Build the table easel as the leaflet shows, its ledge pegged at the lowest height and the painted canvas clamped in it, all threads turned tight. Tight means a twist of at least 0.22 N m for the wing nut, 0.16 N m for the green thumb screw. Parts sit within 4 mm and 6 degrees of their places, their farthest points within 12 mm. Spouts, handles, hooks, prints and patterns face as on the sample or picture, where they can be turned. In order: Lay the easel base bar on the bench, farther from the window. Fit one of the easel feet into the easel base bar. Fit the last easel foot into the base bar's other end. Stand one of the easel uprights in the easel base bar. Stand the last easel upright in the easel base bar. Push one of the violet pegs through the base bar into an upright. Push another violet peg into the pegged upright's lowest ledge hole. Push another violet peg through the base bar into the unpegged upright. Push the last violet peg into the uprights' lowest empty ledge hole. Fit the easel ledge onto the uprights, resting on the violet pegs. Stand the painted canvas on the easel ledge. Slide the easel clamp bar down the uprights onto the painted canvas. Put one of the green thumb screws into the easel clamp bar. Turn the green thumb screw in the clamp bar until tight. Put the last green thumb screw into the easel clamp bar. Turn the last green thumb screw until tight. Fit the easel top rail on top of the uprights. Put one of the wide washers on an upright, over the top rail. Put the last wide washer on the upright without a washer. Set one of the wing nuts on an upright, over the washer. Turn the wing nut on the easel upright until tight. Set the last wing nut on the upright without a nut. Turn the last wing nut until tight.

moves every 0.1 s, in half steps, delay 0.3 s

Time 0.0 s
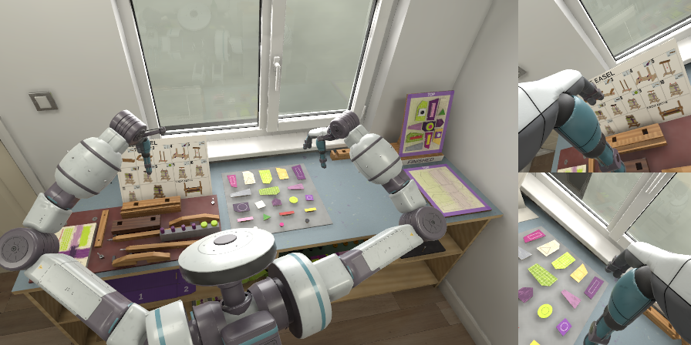C541 R560712522500600500460500592119t521486652i530630654m506630655e640711426 L389693486500600500540500408119t521514652i530370654m506370654e336691379

hold
R500498500 L500496500
R501490498e501488496 L501490498e502506509
R501480498e502474494 L501480498e503506513
R501470498e503462490 L501472498e505500514
R501464498e503452488 L501464498e507490512
R501458498e504444486 L501458498e509486513
R500450500e504432485 L502450499e511476513
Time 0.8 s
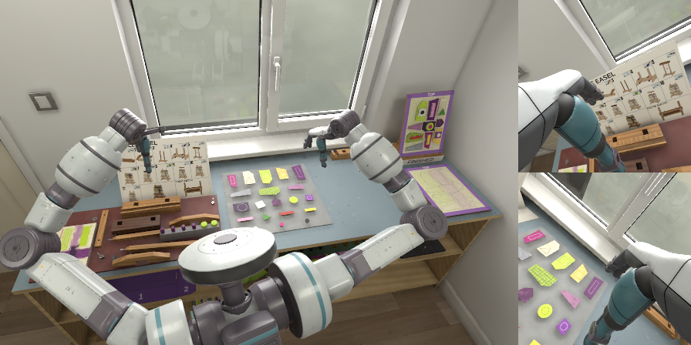C541 R560710522500600500460500592119t521486652i530630654m506630655e640709425 L389691485500600500540500408119t521514652i530370654m506370654e336691381

R500452500502500501500e504432485 L501452498e511472507
R500452500e504432485 L500452500e509466505
R501454498e502434486 L500452500e510466503
R500458500e501440488 L500458500501500502500e510468503
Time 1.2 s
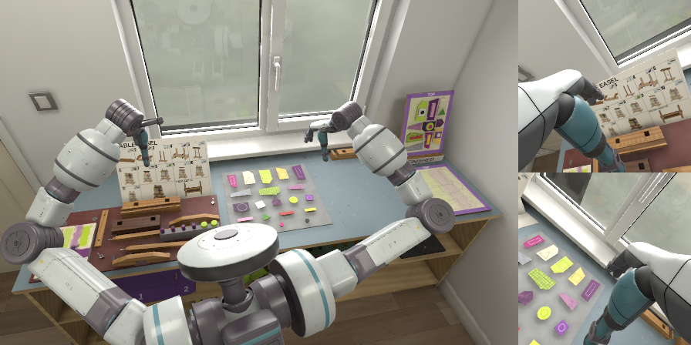C541 R560701522500600500460500592119t521486652i530630654m506630655e641697422 L389682485500600500540500408119t521514652i530370654m506370654e338688383

R502464501e500448492 L499464502e506472502
R499460502e500448492 L499462502e508470502
R500464500e500450492 L500464500e508472502
R500464500e500452492 L501464498e506472502
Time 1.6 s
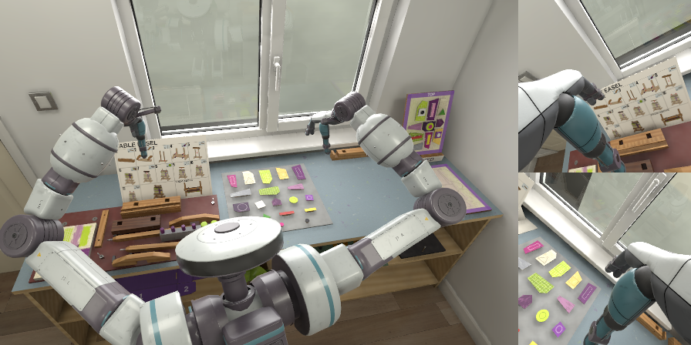C541 R560691521500600501460499592119t521486652i530630654m506630655e641683419 L389672485500600500540501408119t521514652i530370654m506370654e340681384

R500466500e502456494 L500466500e506472502
R500462500e500448494 L500462500e508468502
R500460500e500446492 L499460502e508468502
R500456500e498444491 L500458500e509466505
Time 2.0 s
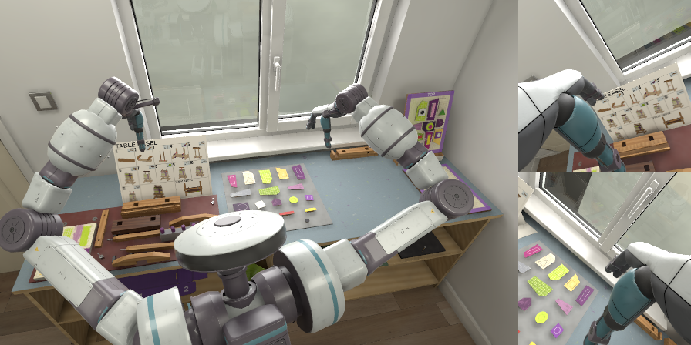C541 R560683521500600501460499592119t521486652i530630654m506630655e641672418 L389664485499600501540501408119t521514652i530370654m506370654e342675384

R500460500e500450494 L500460500e508470502
R500458500e500448494 L500458500e508468502
R500458500e500446494 L499458502e508466502
R500456500e498444493 L500454500e508464502
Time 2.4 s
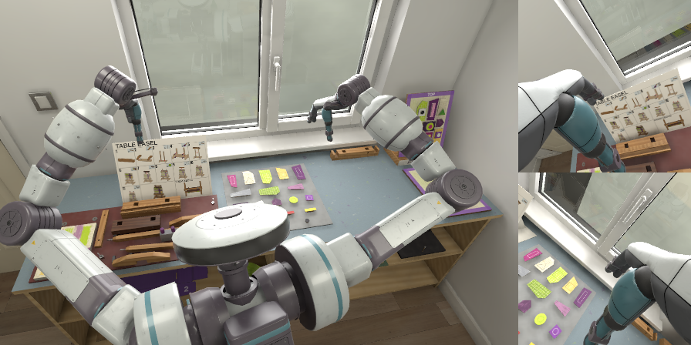C541 R560674522500600501460499592119t521486652i530630654m506630655e641658416 L389655485499600501540501408119t521514652i530370654m506370654e344667385

R500460500e499452496 L500462500e506468502
R500456500e499448496 L500456500e507464504
R499452502e497444495 L500454500e509462505
R500454500e497446495 L500456500e507464504
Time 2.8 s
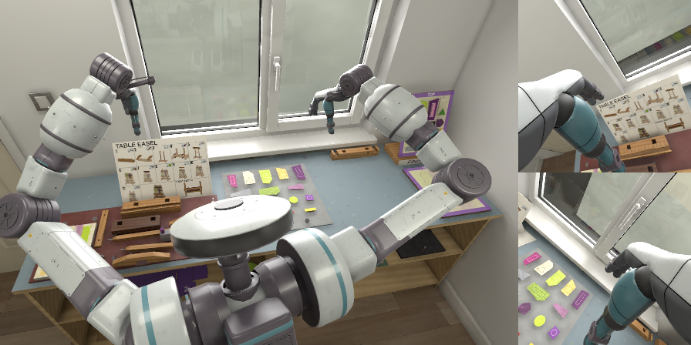C541 R560665522500600501460499592119t521486652i530630654m506630655e641647415 L389646485499600501540501408119t521514652i530370654m506370654e345660385

R500458500e499450496 L500458500e508466502
R502454501e500446494 L500454500e508462502
R502452501e498442493 L500450500e510460503
R500456500e498446493 L500456500e508464502
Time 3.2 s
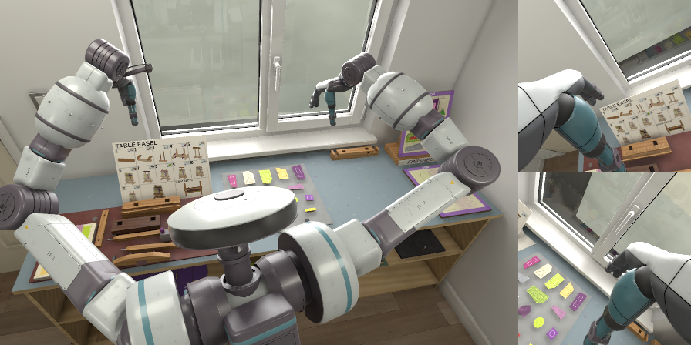C541 R560657522500600501460499592119t521486652i530630654m506630655e640638414 L389638485499600501540501408119t521514652i530370654m506370654e346654386

R498460499e499452496 L500462500e508468502
R500460500e500450494 L500460500e508466502
R500458500e500446494 L500458500e510464503
R500458500e500444494 L500458500e510464501
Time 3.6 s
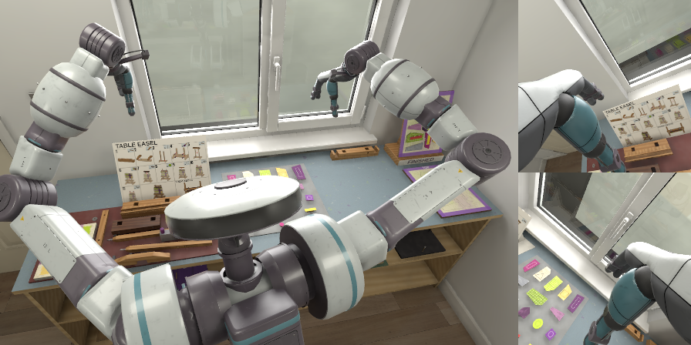C541 R560646522500600501460499592119t521486652i530630654m506630655e640624412 L389627485499600501540501408119t521514652i530370654m506370654e349645387

R500460500e500442494 L500460500e511466499
R500468500e500442492 L499468502e509470496
R499478502e500456494 L499480502e508482500
R499490502498500499500e498474499 L499492504498500499500e509496506
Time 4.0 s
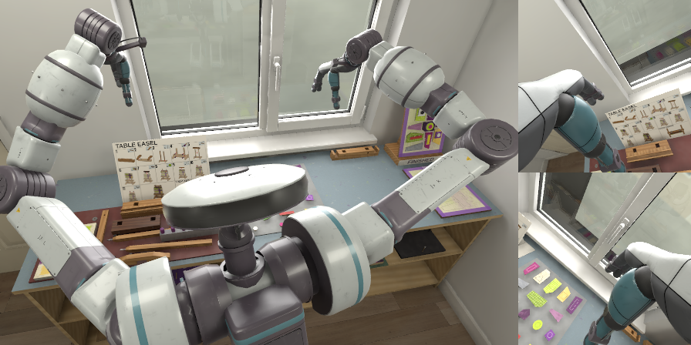C541 R560639522500600501460499592119t521486652i530630654m506630655e640616411 L389620485499600501540501408119t521514652i530370654m506370654e350639387

R499500502e498492501 L499502504e510510511
L499500504
R501498502
hold
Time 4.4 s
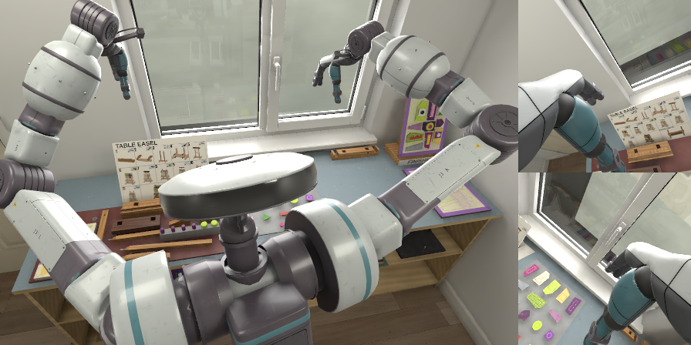C541 R560634522500600500460500592119t521486652i530630654m506630655e639606410 L389615485499600500540501408119t521514652i530370654m506370654e352635387

hold
hold
B500499500
R500500500 B499497500
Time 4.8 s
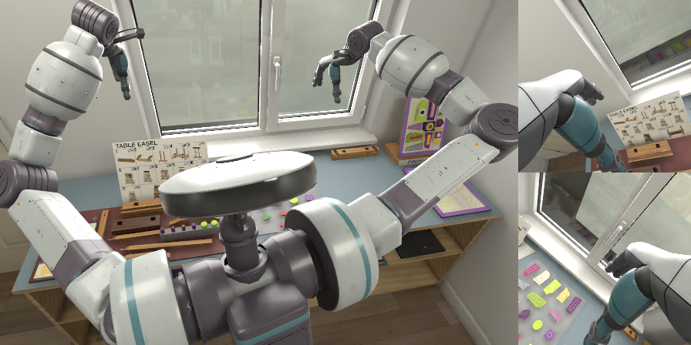C541 R560634522500600500460500592119t521486652i530630654m506630655e639606411 L389616486500600500540500408119t521514652i530370654m506370654e353637388

R500500500 B497494500
B495490500
B494487500
B493484500
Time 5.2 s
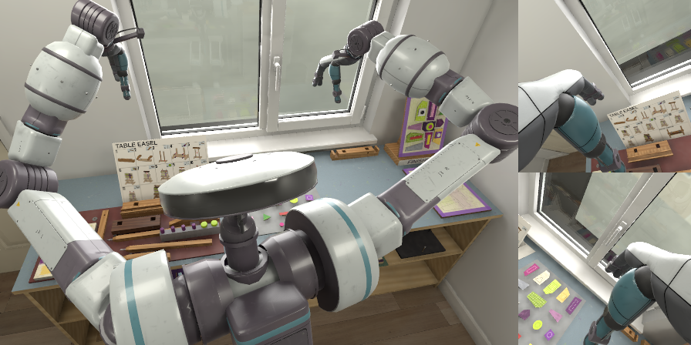C541 R560634522500600500460500592119t521486652i530630654m506630655e640606411 L389616486500600500540500408119t521514652i530370654m506370654e353636388

B492482500
B491479500
B489476500
B488474500
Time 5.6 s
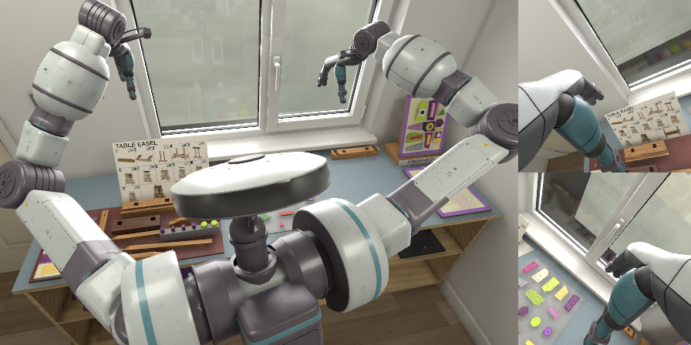C541 R566634522500600500460500592119t521486652i530630654m506630655e645606410 L394615485500600500540500408119t521514652i530370654m506370654e358636388

B487471500
B486469499
B485467499
B484465500
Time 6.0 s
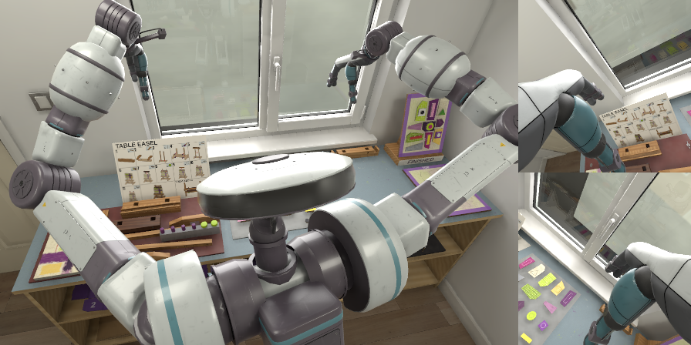C541 R576634522500600500460500592119t521486652i530630654m506630655e656606410 L404616486500600500540500408119t521514652i530370654m506370654e369636388

B484464500
B483462500
B483461500
B482460500
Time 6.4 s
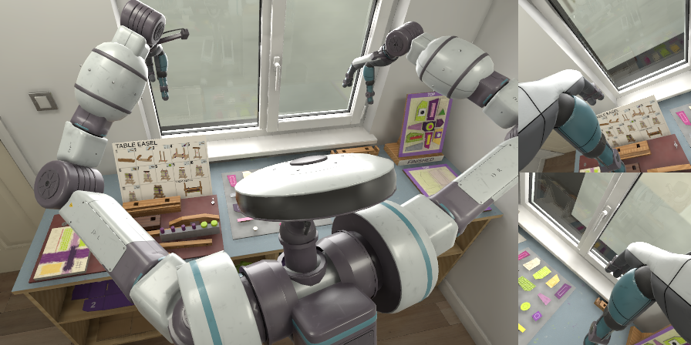C541 R591634522500600500460500592119t521486652i530630654m506630655e671606410 L420615486500600500540500408119t521514652i530370654m506370654e384636388

B482459500
B481459499
B481459500
B481459500
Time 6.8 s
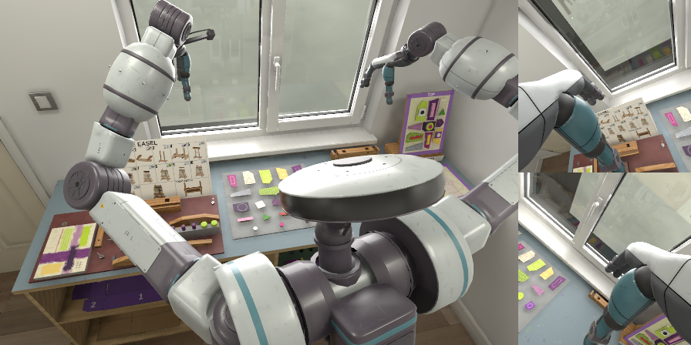C541 R609634522500600500460500592119t521486652i530630654m506630655e688606410 L437615485500600500540500408119t521514652i530370654m506370654e401636388

B482458500
B482458499
B482459499
B482461500
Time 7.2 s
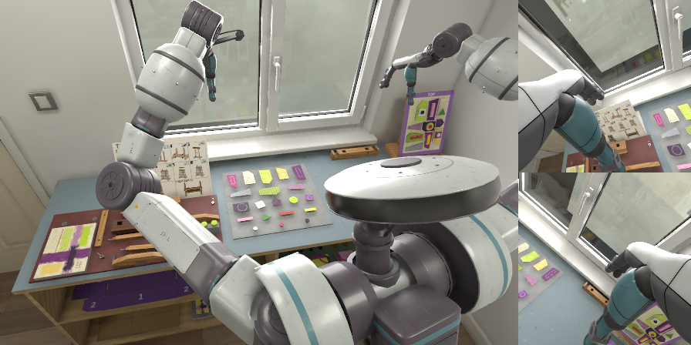C541 R630634522500600500460500592119t521486652i530630654m506630655e712606410 L459615485500600500540500408119t521514652i530370654m506370654e425636388

B482462500
B483463500
B484464500
B485466500
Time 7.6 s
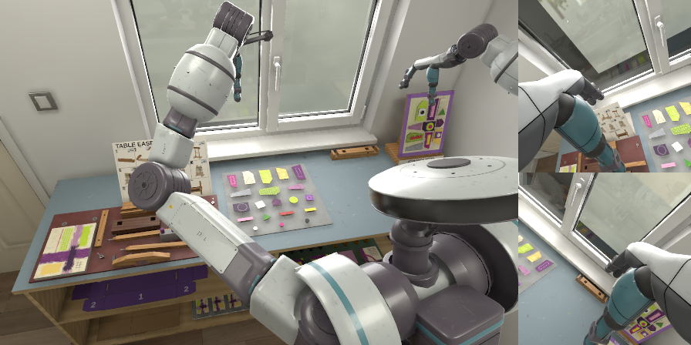C541 R647634522500600500460500592119t521486652i530630654m506630655e726606410 L476615486499600500540500408119t521514652i530370654m506370654e439636388

B486468500
B487470500
L498500499 B488473500
B488475500
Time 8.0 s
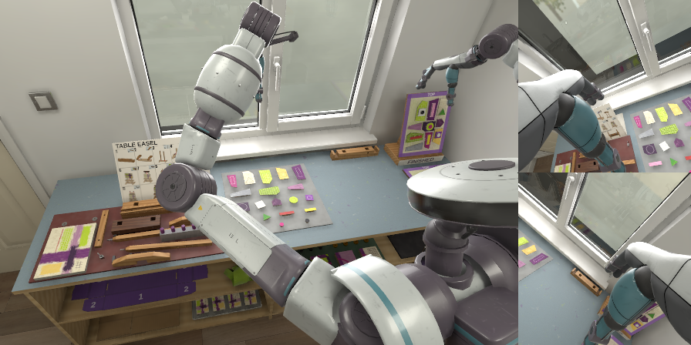C541 R663634521500600500460500592119t521486652i530630654m506630655e742606410 L492615485499600500540500408119t521514652i530370654m506370654e455636388

B489478499
B491480500
B493483500
B494486500
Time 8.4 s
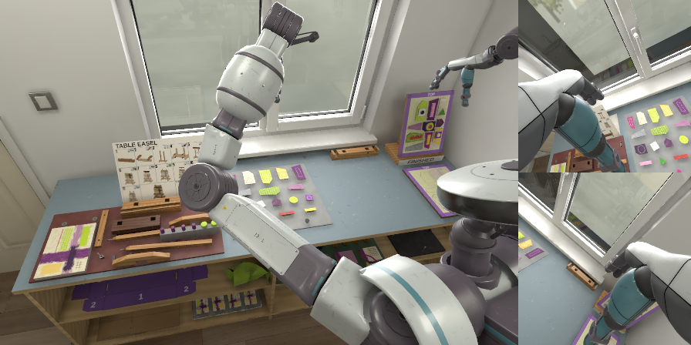C541 R678634521500600500460500592119t521486652i530630654m506630655e758606409 L506615485499600500540500408119t521514652i530370654m506370654e471636388

B495489500
B496492500
B498495500
hold
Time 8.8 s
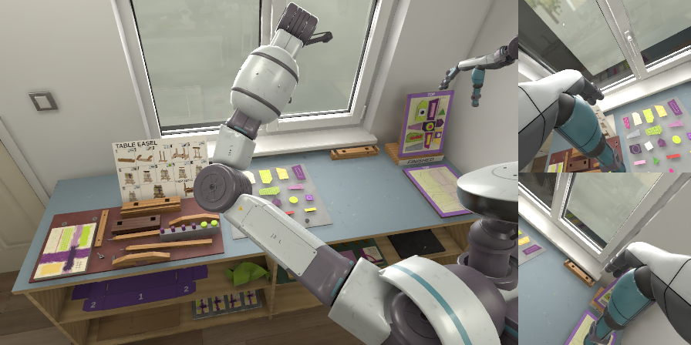C541 R685634521500600500460500592119t521486652i530630654m506630655e763606409 L513615485499600500540500408119t521514652i530370654m506370654e476636388

hold
hold
hold
hold
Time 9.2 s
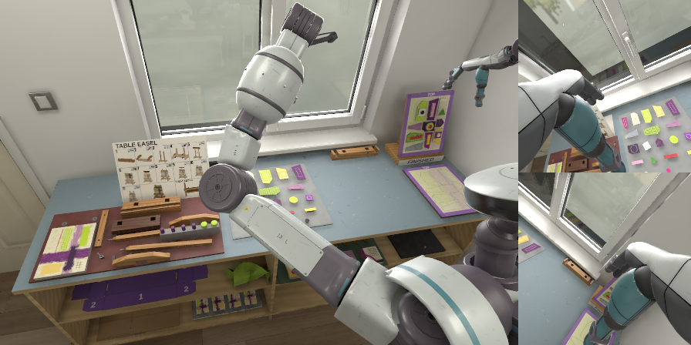C541 R687634521500600500460500592119t521486652i530630654m506630655e766606409 L516615485499600500540500408119t521514652i530370654m506370654e479636388

hold
R502520501502500501500t500502501i500498501m500498500
R501546502505500503500t500505501i500495501m500494500
R503578503509502505500t500508501i500492501m500491500
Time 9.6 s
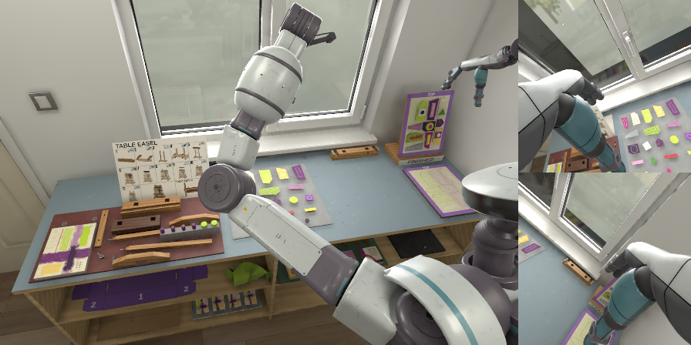C541 R687634521500600500460500592119t521486652i530630654m506630655e766606409 L515615486500600500540500408119t521514652i530370654m506370654e479636388

R503598505511502505500t500510501i500490500m500490500
R497614503511502505500t500511500i500490500m500489500
R491616504513502506500t500511500i500490500m500489500
R482612504513502506500t500511500i500490500m500489500
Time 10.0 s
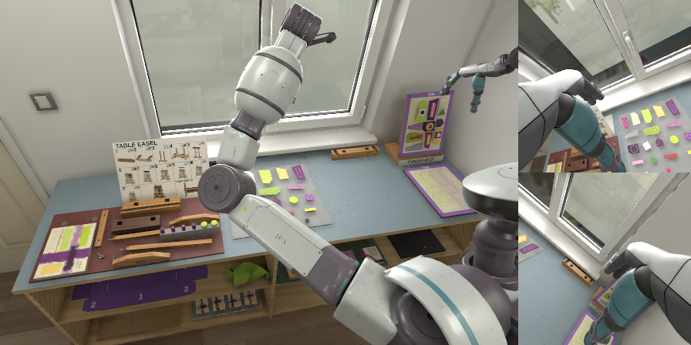C541 R687642522499600504461496592112t522491653i530624655m506625654e769615409 L515615485500600500540500408119t521514652i530370654m506370654e479636388

R476610506511502505500t500511500i500489500m500489500e496674514
R472612511511504505500t500511500i500489500m500489500e488640505
R470612513512504503500t500510500i500489500m500489500
R464606517512504503500t500510500i500495500m500494500
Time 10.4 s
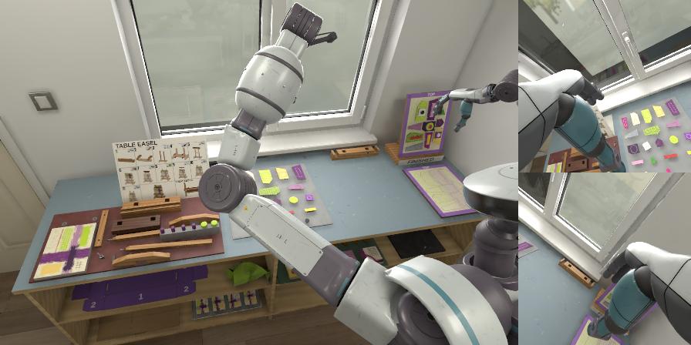C541 R686666523495599513463486592086t522505653i530611655m506611654e774646411 L515615485500600500540500408119t521514652i530370654m506370654e479636388

R461608521511504505500t500502500i500495500m500495500
R457604530511506505500t500502500i500496500m500496500
R455604536511506505500t500498500i500499500m500499500
R451596545512506503500t500506499i500496499m500498499
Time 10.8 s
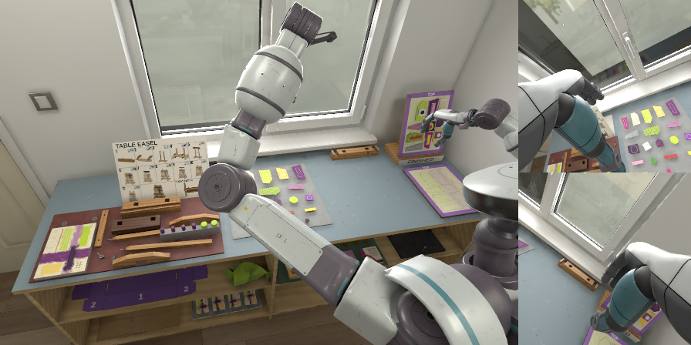C541 R678691527492597521466477591059t522519653i530598655m506598655e770672412 L515615485499600500540500408119t521514652i530370654m506370654e479636388

R449594551512506503500t500501500i500499500m500499500
R449586559510506503500m500499500
R450584563510506503500t500507500i500495500m500497500
R450576571510506503500t500501500i501500500m500499500
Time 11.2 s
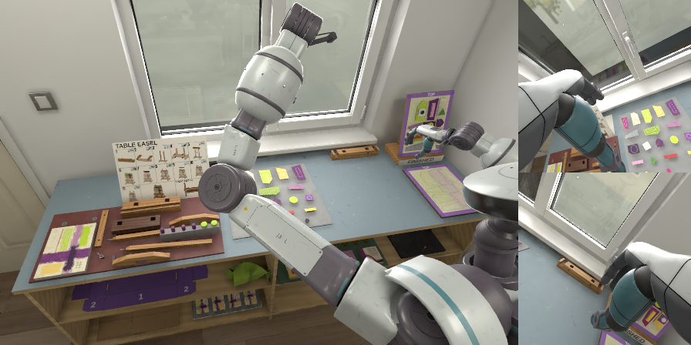C541 R670710534490595528470470591056t522519653i530595655m506596654e764688415 L515615486499600500540500408119t521514652i530370654m506370654e479636388

R450574578508506502500i500501500
R454566585508506502500m500501500
R455562590508506500500
R458554594506506500500
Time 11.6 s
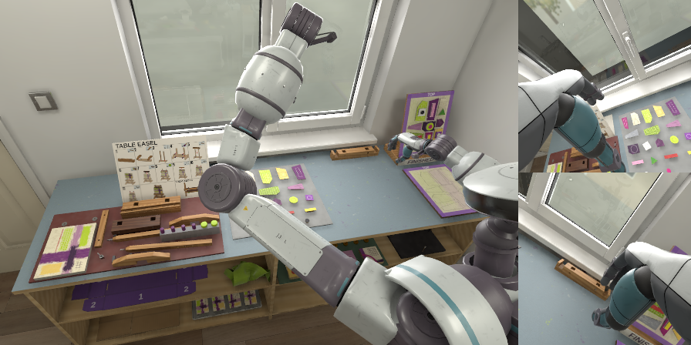C541 R660727547489593534474464590047t522524653i530591655m506593654e748708421 L515615485499600500540500408119t521514652i530370654m506370654e479636388

R459550599506506500500
R462544602506506500500
R465544600506506500500
R471542592
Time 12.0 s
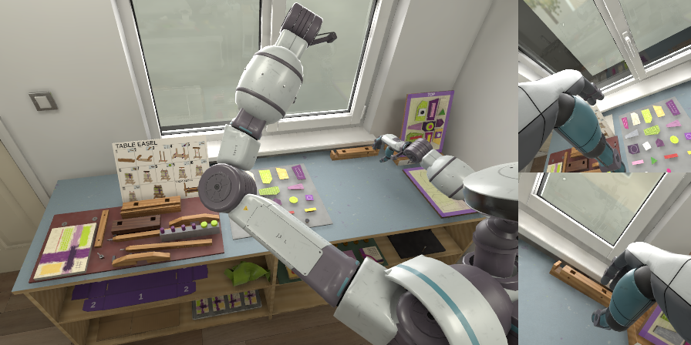C541 R649741568490592538478460589052t521522653i530594655m506594654e723721432 L515615485499600500540500408119t521514652i530370654m506370654e479636388

R479544579504504501500
R488540561
R495534542
R502520523
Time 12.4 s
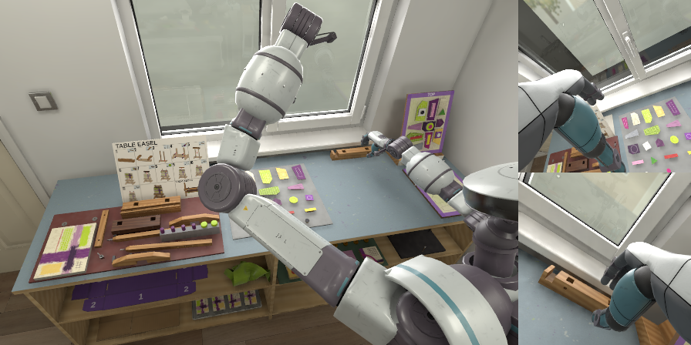C541 R642750585491591541481458589052t521522653i530594655m506594654e708722440 L515615486499600500540500408119t521514652i530370654m506370654e479636388

hold
R504500501
hold
R501502502
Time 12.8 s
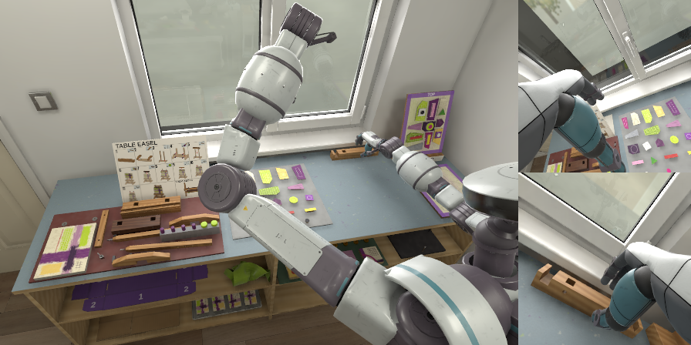C541 R639757594491591542482458589052t521522653i530594655m506594654e698721445 L515615486499600500540500408119t521514652i530370654m506370654e479636388

R500508508
R498518514
R497524520
R496530524499502498500
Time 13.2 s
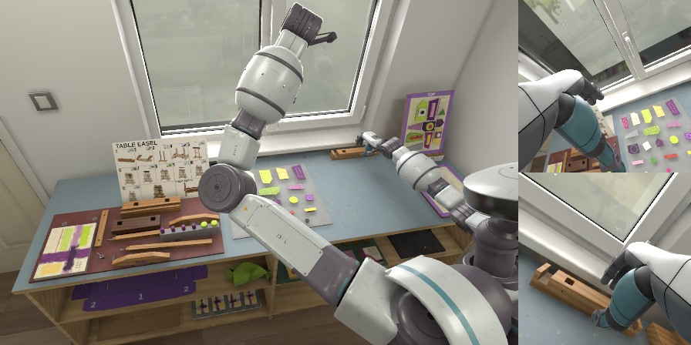C541 R640757594491590542482457589052t521522653i530594655m506594654e698721445 L515615485499600500540500408119t521514652i530370654m506370654e479636388

R496528524
R496528522
R498524514
R498518506
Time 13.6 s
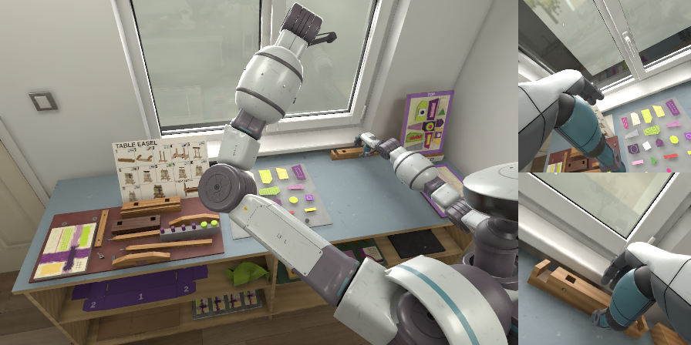C541 R639762599492591541482458589052t521522653i530594655m506594654e692719448 L515615485499600500540500408119t521514652i530370654m506370654e479636388

R499514496
R501512488
R501506482
R498504477e524512486
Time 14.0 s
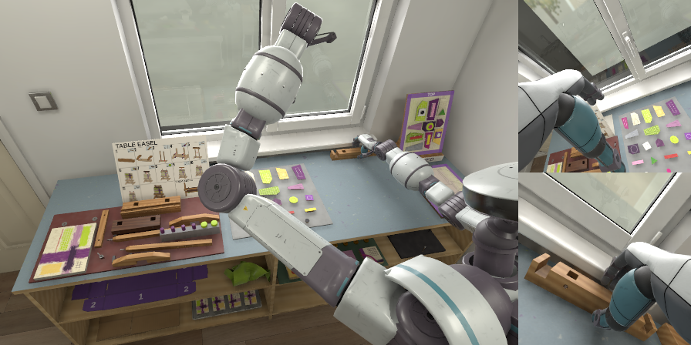C541 R639767601492591541482458589052t521522653i530594655m506594654e689719449 L515615486499600500540500408119t521514652i530370654m506370654e479636388

R498504475m500498500e525512484
R502504478e521512485
R502502486m500497500e511508490
Rm500497500
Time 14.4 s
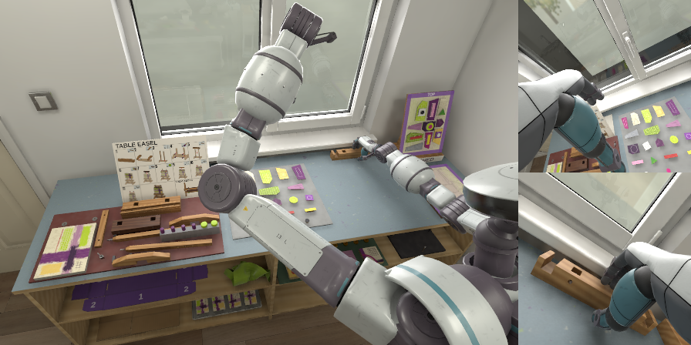C541 R638767597492590542482457589053t521522653i530594655m506596654e693722446 L515615485500600500540500408119t521514652i530370654m506370654e479636388

Rm500496500
hold
Rm500496500
R500498506m500496499
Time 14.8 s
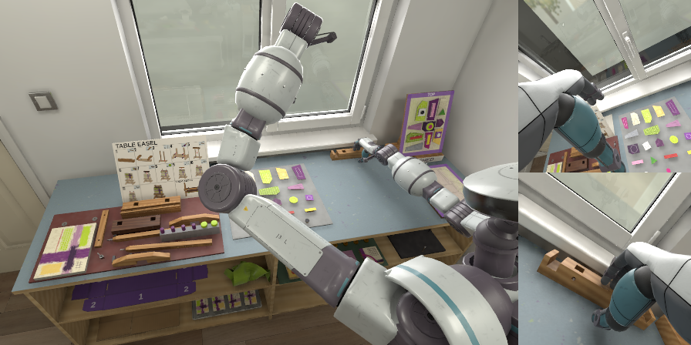C541 R639767595492590542482457589053t521522653i530594655m506596655e694723445 L515615485500600500540500408119t521514652i530370654m506370654e479636388

R503494513m500495499
R503492521
R500492525m500501500
R498496524m500503500
R496500522
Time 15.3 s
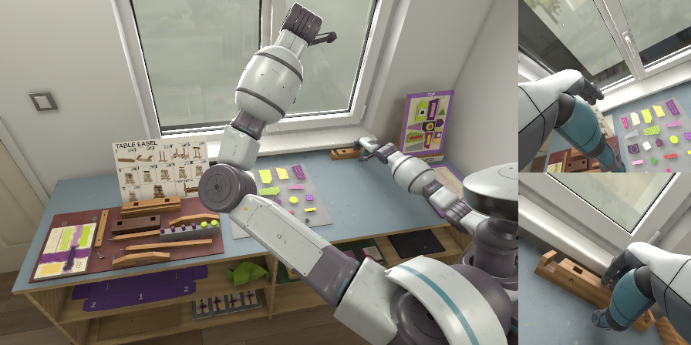C541 R639766597492591541482458589051t521522653i530594655m506591654e693721447 L515615485499600500540500408119t521514652i530370654m506370654e479636388

R496506515
R497510510
R501512498
R501514490m500501501
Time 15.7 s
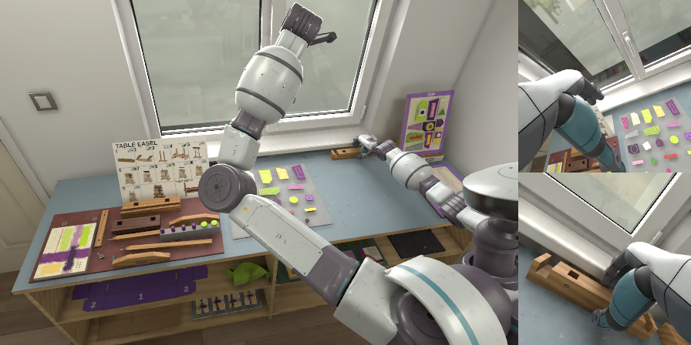C541 R638766602492591541482458589052t521522653i530594655m506594654e689718450 L515615485499600500540500408119t521514652i530370654m506370654e479636388

R499512481m500501501
R498506475
R500506471
R501506473m500495499
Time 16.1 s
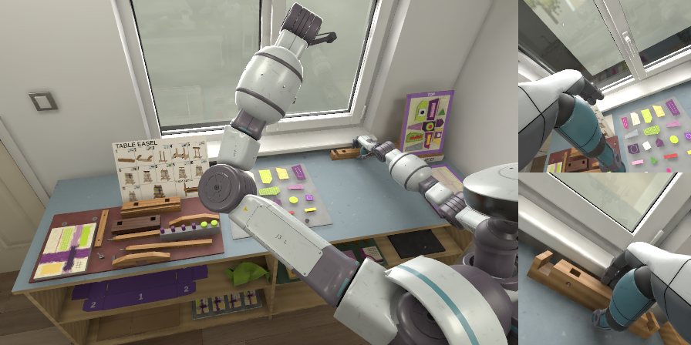C541 R638768601492591542482457589053t521522653i530595655m506595655e689719449 L515615485500600500540500408119t521514652i530370654m506370654e479636388

R500504484i500498500m500494499
Ri500497499m500493498
R501506498m501493498
Rm501493498
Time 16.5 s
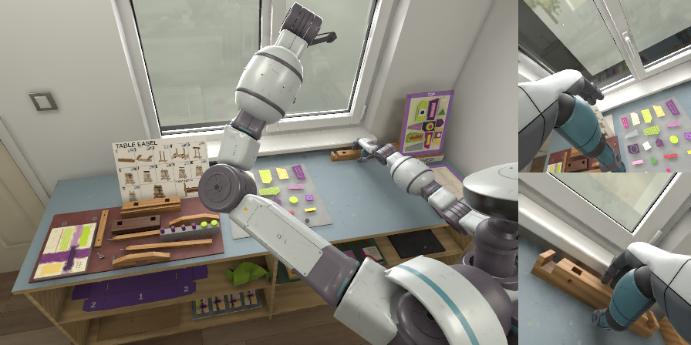C541 R638768596492590542482457589055t521522653i530596655m505598655e693723445 L515615485500600500540500408119t521514652i530370654m506370654e479636388

hold
Ri500499501m500493499
R501504498
R499498502496502501500
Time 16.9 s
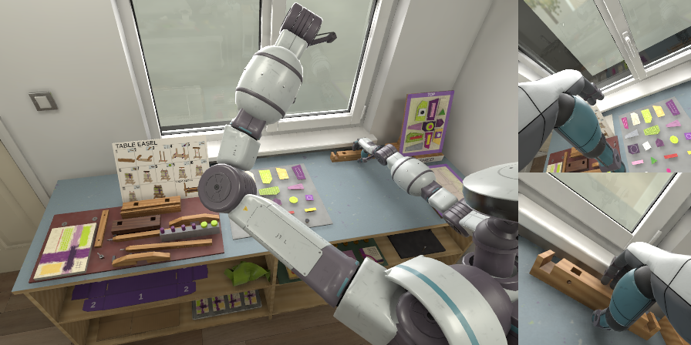C541 R638768596492590542482457589053t521521653i530594654m506596654e693723445 L515615485500600500540500408119t521514652i530370654m506370654e479636388

R498494508494506500500i501500500
R496494515492506498500m500494499
R495496519492504498500i500501500
R495500517490502497500m500500501
R497506510490500499500m500504501
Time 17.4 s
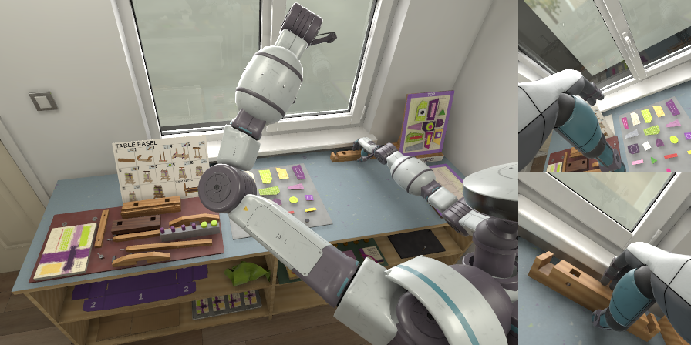C541 R638767596492591540484459590050t521521653i530593655m506592654e692722446 L515615485499600500540500408119t521514652i530370654m506370654e479636388

R499508504490500497500m500505501
R500510500490500497500
R499506502490500499500
R500508500490500499500m500501500
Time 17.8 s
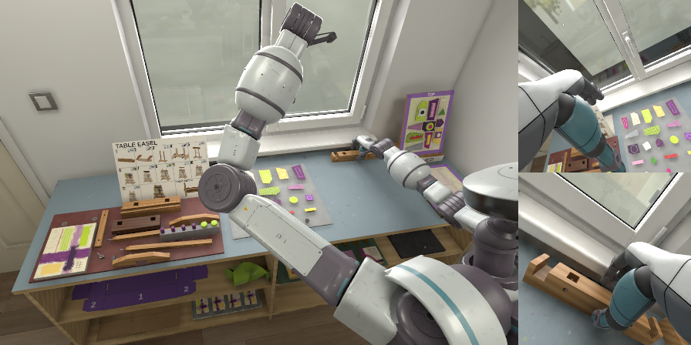C541 R637768599494594534485466593050t521522653i530594655m506591654e687718451 L515615485499600500540500408119t521514652i530370654m506370654e479636388

R500506494488500499500
R497502487486500496500
R498498483485500496500
R497500479482500497500
